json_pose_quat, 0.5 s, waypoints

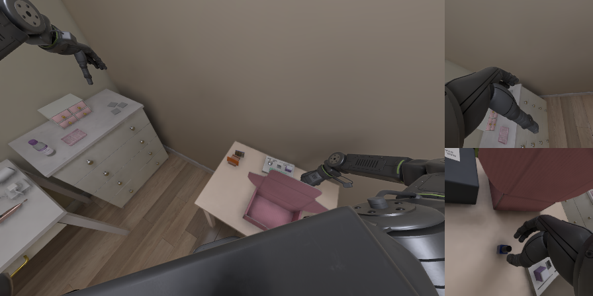R 276 -488 865, 0 -21 -98, 2 98 -21, 33, tips 13 17 105, 20 62 105, 6 62 105, -8 34 56, -18 33 50. L 722 264 1299, 0 0 -100, -98 22 0, 81, tips 13 10 103, 18 -89 104, 3 -90 105, -11 -90 102, -24 -88 86. Base. Head -15 54. Camera 125 -20 1561, 57 -15 -81, -26 -97 0
{"right": {"position": [0.276, -0.488, 0.865], "rotation": [0.000, 0.013, 0.994, -0.105], "gripper": 0.033, "thumb": [0.013, 0.017, 0.105], "index": [0.020, 0.062, 0.105], "middle": [0.006, 0.062, 0.105], "ring": [-0.008, 0.034, 0.056], "little": [-0.018, 0.033, 0.050]}, "left": {"position": [0.722, 0.264, 1.299], "rotation": [0.000, 0.625, -0.781, 0.000], "gripper": 0.081, "thumb": [0.013, 0.010, 0.103], "index": [0.018, -0.089, 0.104], "middle": [0.003, -0.090, 0.105], "ring": [-0.011, -0.090, 0.102], "little": [-0.024, -0.088, 0.086]}, "base": [0.000, 0.000, 0.000], "head": [-0.262, 0.942]}

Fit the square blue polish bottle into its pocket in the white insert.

{"right": {"position": [0.275, -0.488, 0.829], "rotation": [0.001, -0.008, 0.995, -0.103], "gripper": 0.028, "thumb": [0.012, 0.018, 0.104], "index": [0.020, 0.059, 0.105], "middle": [0.005, 0.060, 0.105], "little": [-0.018, 0.033, 0.051]}}
